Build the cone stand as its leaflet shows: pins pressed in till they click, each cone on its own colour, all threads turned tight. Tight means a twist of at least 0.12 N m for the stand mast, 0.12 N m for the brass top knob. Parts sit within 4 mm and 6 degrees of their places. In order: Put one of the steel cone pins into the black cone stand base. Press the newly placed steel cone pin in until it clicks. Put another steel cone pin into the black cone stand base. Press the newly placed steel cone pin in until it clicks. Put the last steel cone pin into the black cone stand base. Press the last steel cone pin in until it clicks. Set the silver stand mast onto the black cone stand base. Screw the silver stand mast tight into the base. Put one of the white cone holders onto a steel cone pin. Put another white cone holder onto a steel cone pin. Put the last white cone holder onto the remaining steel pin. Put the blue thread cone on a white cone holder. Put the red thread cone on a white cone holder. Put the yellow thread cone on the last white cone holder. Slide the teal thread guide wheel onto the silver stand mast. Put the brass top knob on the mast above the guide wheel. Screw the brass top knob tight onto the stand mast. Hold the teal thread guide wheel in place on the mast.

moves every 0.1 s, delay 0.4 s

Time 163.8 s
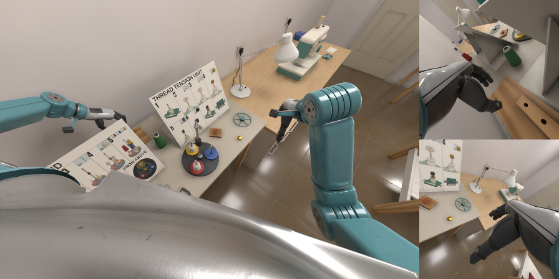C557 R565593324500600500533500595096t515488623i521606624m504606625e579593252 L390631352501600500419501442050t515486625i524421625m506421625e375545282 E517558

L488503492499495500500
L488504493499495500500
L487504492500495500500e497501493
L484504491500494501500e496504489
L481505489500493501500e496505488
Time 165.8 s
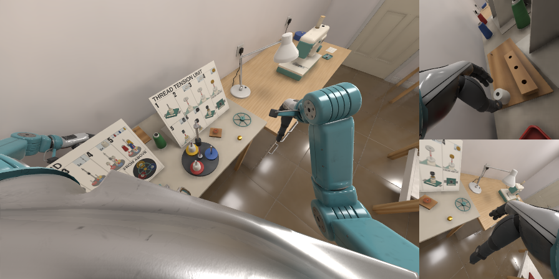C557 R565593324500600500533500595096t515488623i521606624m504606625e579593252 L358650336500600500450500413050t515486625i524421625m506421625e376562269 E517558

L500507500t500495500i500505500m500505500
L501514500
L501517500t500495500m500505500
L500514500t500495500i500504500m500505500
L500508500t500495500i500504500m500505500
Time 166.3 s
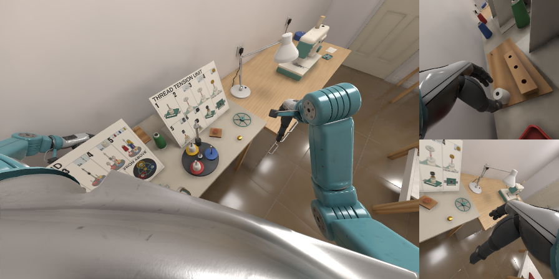C557 R565593324500600500533500595096t515488623i521606624m504606625e579593252 L358650336500600500450500413050t515486625i524421625m506421625e376562269 E517558

L500503500i500504500m500505500
Lt500495499i500504500m500505500
Lt499495499i500504500m500505500
Lt499500500i500504500m501500500
Li500504500m500499500
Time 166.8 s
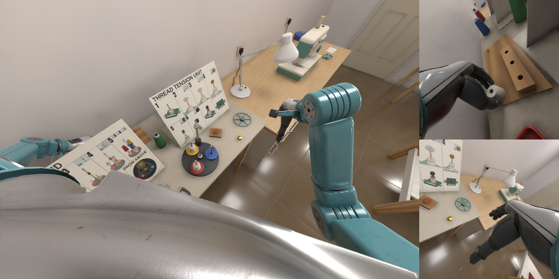C557 R565593324500600500533500595096t515488623i521606624m504606625e579593252 L358657336500600500450500413033t516478625i524429625m506430625e381569273 E517558

Lt500496499i500501500m500502499
Lt501491498i500501499m499505498
Lm500505499
Lt501494499m500503499
Lt501493499i499503500m500504499
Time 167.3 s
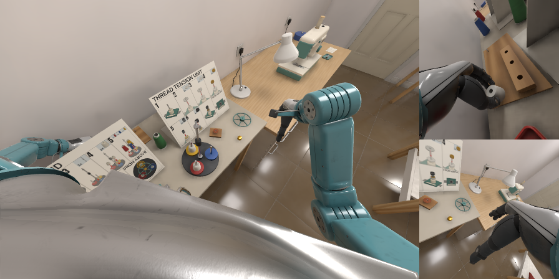C557 R565593324500600500533500595096t515488623i521606624m504606625e579593252 L358657336500600500450500413031t515477625i524433625m507431625e381569273 E517558

hold
hold
Lm500505499
Lt500492499i500503499
hold
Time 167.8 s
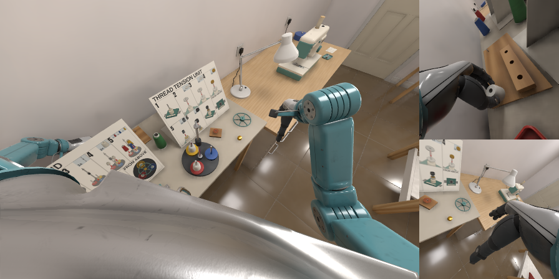C557 R565593324500600500533500595096t515488623i521606624m504606625e579593252 L358657336500600500450500413029t516475624i524432625m506432625e381569273 E517558

Lt500492498
L500498500
L500487500t501491498
L501475501i499503499
L511471507500505500500
L523475513500510500500t500491498i499504499m500505498
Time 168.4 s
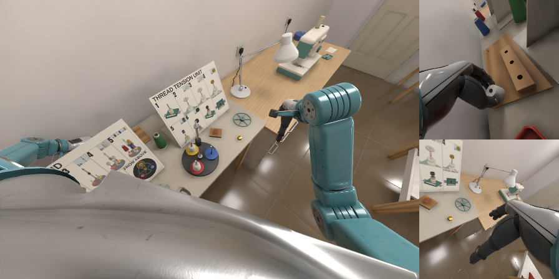C557 R565593324500600500533500595096t515488623i521606624m504606625e579593252 L358657336500600500450500413028t516476624i524432625m507432626e381569273 E517558

L534484520500514500500
L542493524500518499500t500490498m500506498
L546497526500520499500
L546497526500519500500
L547494523500519500500
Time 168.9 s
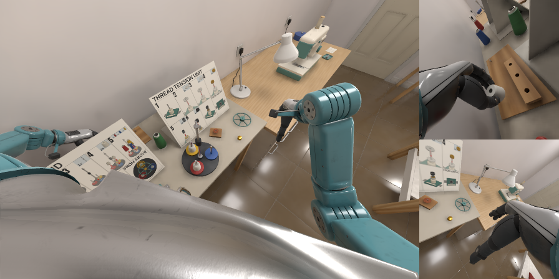C557 R565593324500600500533500595096t515488623i521606624m504606625e579593252 L367645341499600500440499420028t516475624i523432625m507432625e375558270 E517558

L549490520500520500500
L550485515500520500500
L551481511500519499500
L551477506500518499500
L550474502500517499500
